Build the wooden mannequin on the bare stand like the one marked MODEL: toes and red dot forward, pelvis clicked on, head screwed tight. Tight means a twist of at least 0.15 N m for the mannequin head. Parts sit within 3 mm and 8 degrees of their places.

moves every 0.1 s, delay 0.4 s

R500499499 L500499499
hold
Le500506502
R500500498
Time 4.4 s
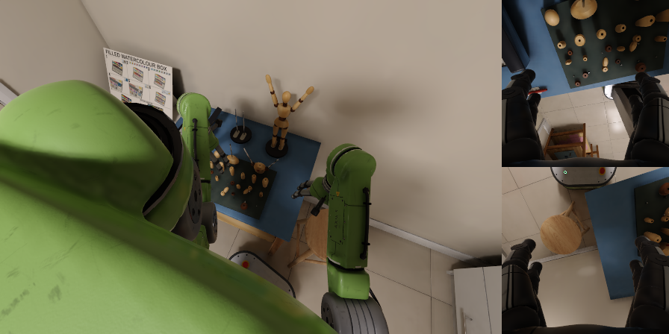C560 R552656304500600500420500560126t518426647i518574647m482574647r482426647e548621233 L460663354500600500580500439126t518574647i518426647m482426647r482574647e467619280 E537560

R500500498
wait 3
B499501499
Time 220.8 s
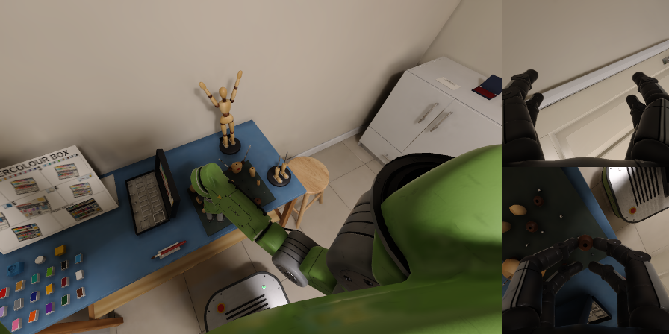C556 R471683325498600501486501401017t518484646i518517646m482511645r482488645e529631273 L349460251411545493546586478124t518570647i518430646m482430647r482570647e415507248 E477556

R549471546500535500500
R549473547499535500500e503480533
R550476548499536500500
R551480549498536499500
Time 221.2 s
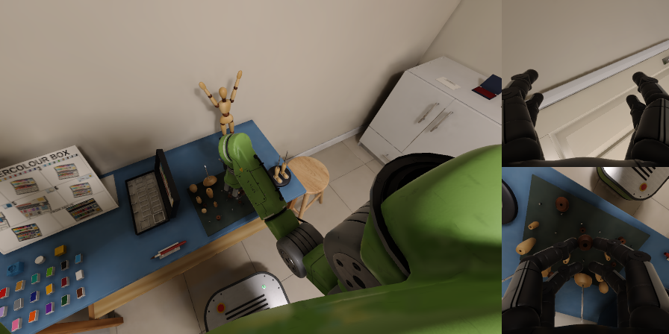C556 R490669342498600503440501420017t518484646i518517646m482511645r482488645e531627278 L349460251411545493546586478124t518570647i518430646m482430647r482570647e415507248 E477556

R551486549498535499500
R550492547499528499500
R549499544500515499500
R541505536
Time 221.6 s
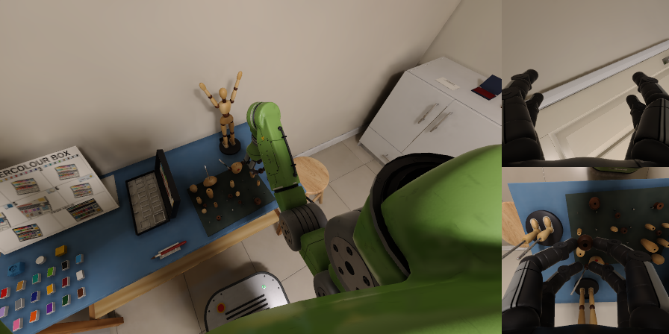C556 R509659361498600502409499459017t518484646i518517646m482511645r482488645e532621290 L349461251411545493546586478124t518570647i518430646m482430647r482570647e415508248 E477556

R529509524
R516509512501500499500
R506505504
hold
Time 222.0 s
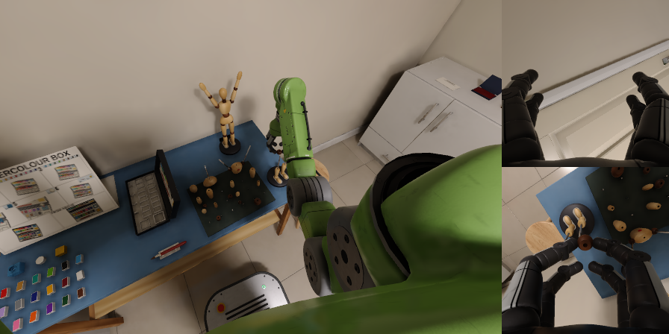C556 R529655380499600499400499495017t518484646i518517646m482511645r482488645e537616308 L349461251411546493546586478124t518570647i518430646m482430647r482570647e415508248 E477556

hold
hold
hold
R500503494
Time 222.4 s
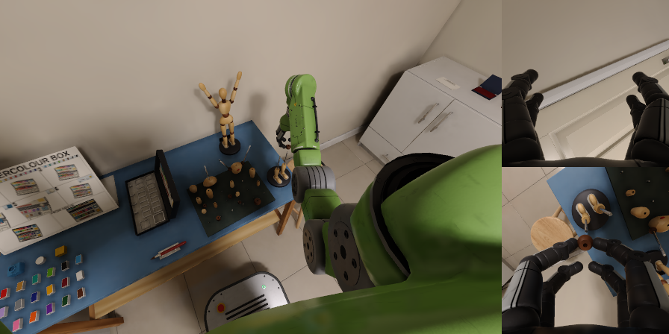C556 R537659387499600499400499496017t518484646i518517646m482511645r482488645e539615313 L349461251411545493546586478124t518570647i518430646m482430647r482570647e415508248 E477556

R500505490
R500507491
R500506497
R500507499
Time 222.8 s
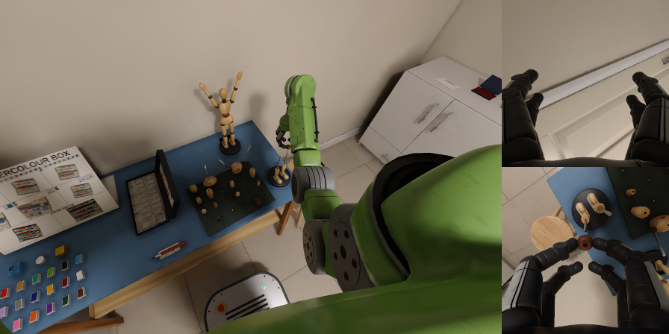C556 R537659388500600500400500496017t518484646i518517646m482511645r482488645e539615313 L349461251411545493546586478124t518570647i518430646m482430647r482570647e415508248 E477556

R500507500
R501514499
R501522499
R501530499
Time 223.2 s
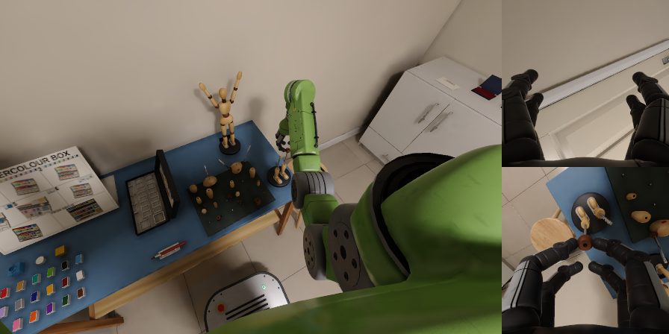C556 R537662385500600500400500496017t518484646i518517646m482511645r482488645e539618311 L349461251411545493546586478124t518570647i518430646m482430647r482570647e415508248 E477556

R500534499
R500533499
R500529499
R501520499
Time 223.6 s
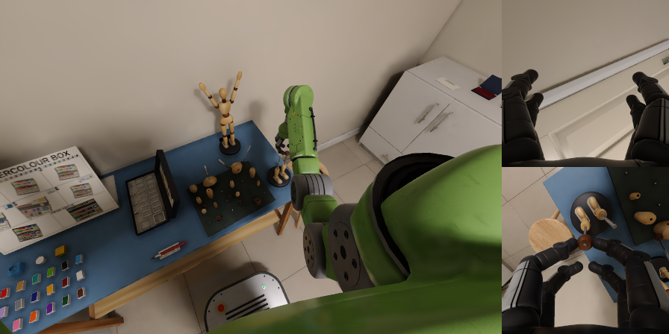C556 R537667385500600499400500496017t518484646i518517646m482511645r482488645e539620310 L349461251411545493546586478124t518570647i518430646m482430647r482570647e415508248 E477556

R501512499
R501505499
hold
hold
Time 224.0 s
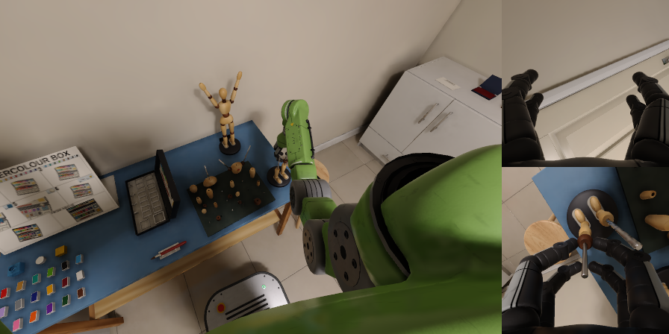C556 R537681385500600499400500496017t518484646i518517646m482511645r482488645e539625309 L349461251411545493546586478124t518570647i518430646m482430647r482570647e415508248 E477556

hold
Rt500503499i500495499
Rt500501500i500498500
Rt500499500i500501500m500501500r500499500
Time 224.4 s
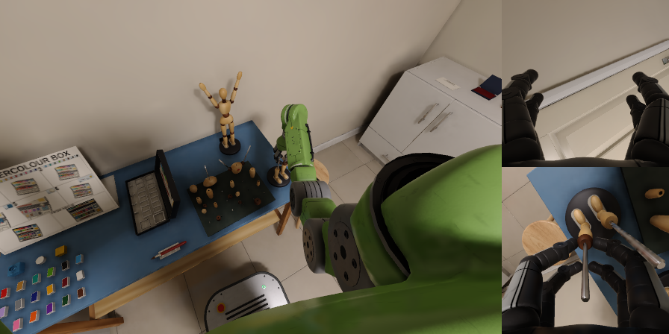C556 R537684385500600500400500496017t518484646i518517646m482511645r482488645e539626309 L349461251411545493546586478124t518570647i518430646m482430647r482570647e415508248 E477556

Rt500498500i500501500m500502500r500498500
Rt500498500i500502500m500503500r500497500
Rt500498500i500502500m500503500r500497500
Rt500497500i500503500m500504500r500496500
Rm500506501r500495501
Rt500498500m500506501r500494501
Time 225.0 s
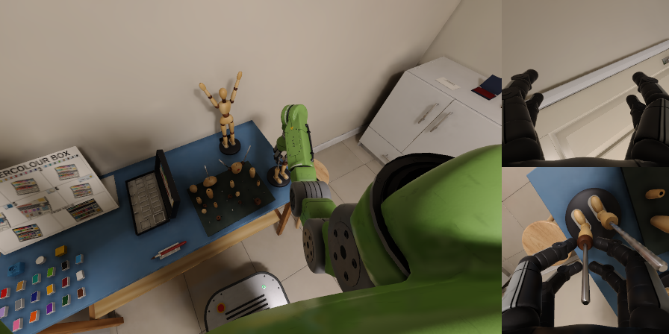C556 R537684385500600500400500496020t518482646i518518647m482512645r482487645e539626308 L349461251411545493546586478124t518570647i518430646m482430647r482570647e415508248 E477556

Ri500501500m500505501
R500497499m500503501r500496501
R500487499m500502501
R500475499
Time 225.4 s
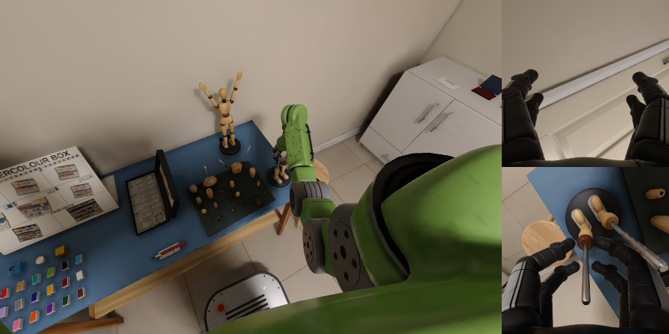C556 R537684385500600500400500496026t518479646i518521647m482517645r482483645e539626308 L349461251411545493546586478124t518570647i518430646m482430647r482570647e415508248 E477556

R500460500
R499451498t500499500i500501500m500501500r500499500
R491449494
R479453488499498500500t500499500m500501500
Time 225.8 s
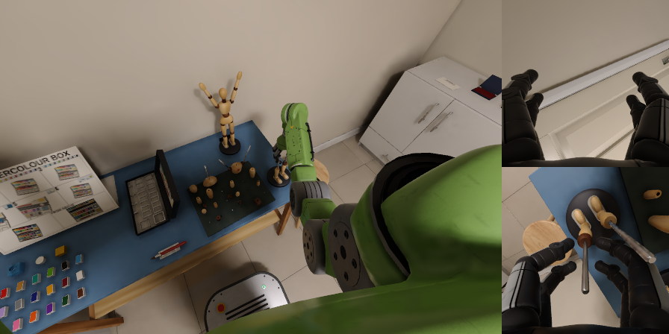C556 R537681385500600500400500496027t518479646i518521647m482521646r482479646e539626308 L349461251411545493546586478124t518570647i518430646m482430647r482570647e415508248 E477556

R464469480498490500500i500501500
R453485475498480500500
R449501473498470500500
R450510473498462500500
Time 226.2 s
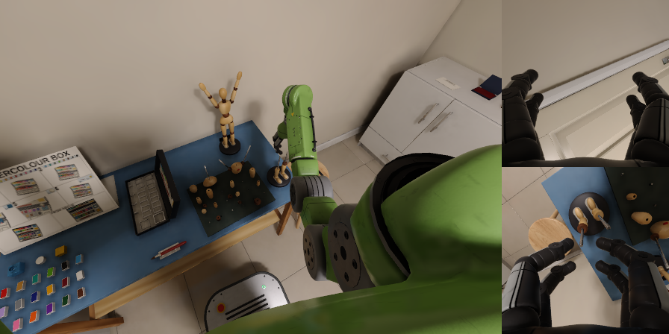C556 R535662384500600501400500496028t518478646i518522647m482522647r482478646e539620309 L349461251411545493546586478124t518570647i518430646m482430647r482570647e415508248 E477556

R453519473498459500500
R455524474498458501500
R458529475499458501500
R460532476499459502500
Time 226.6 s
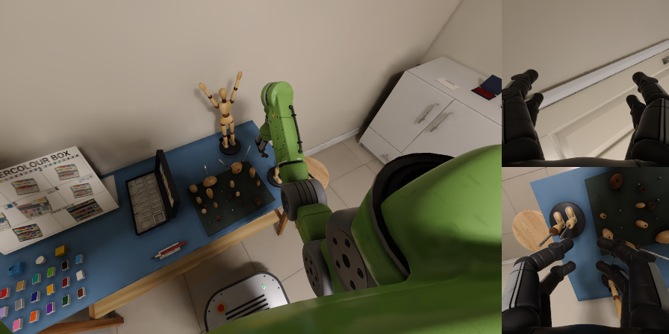C556 R516657374501600499406500465029t518477646i518523647m482522647r482478646e533617304 L349461251411545493546586478124t518570647i518430646m482430647r482570647e415508248 E477556

R462535476500459502500
R464536476501459502500
R465538476501459502500
R467538477502460502500
